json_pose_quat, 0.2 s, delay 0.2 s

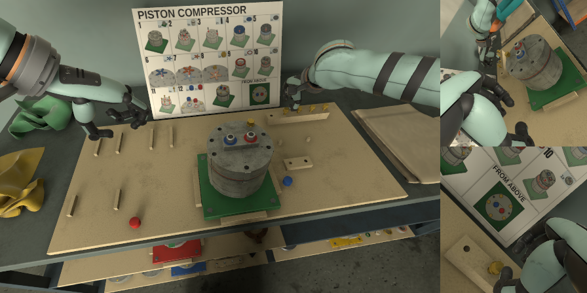R 674 -210 70, 0 0 -100, 99 14 0, 12, tips 15 22 91, 14 57 92, 6 36 62. L 426 144 223, 0 0 -100, -44 90 0, 15, tips 14 -20 91, 14 -58 91, 5 -37 62. Base. Head -1 37. Camera 207 -1 459, 63 -1 -78, -2 -100 0
{"right": {"position": [0.674, -0.210, 0.070], "rotation": [0.001, -0.656, -0.755, 0.001], "gripper": 0.012, "thumb": [0.015, 0.022, 0.091], "index": [0.014, 0.057, 0.092], "middle": [0.006, 0.036, 0.062]}, "left": {"position": [0.426, 0.144, 0.223], "rotation": [0.001, 0.228, -0.974, 0.000], "gripper": 0.015, "thumb": [0.014, -0.020, 0.091], "index": [0.014, -0.058, 0.091], "middle": [0.005, -0.037, 0.062]}, "base": [0.000, 0.000, 0.000], "head": [-0.017, 0.646]}

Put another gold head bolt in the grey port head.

{"right": {"position": [0.672, -0.211, 0.053], "rotation": [0.000, -0.664, -0.747, 0.000]}}
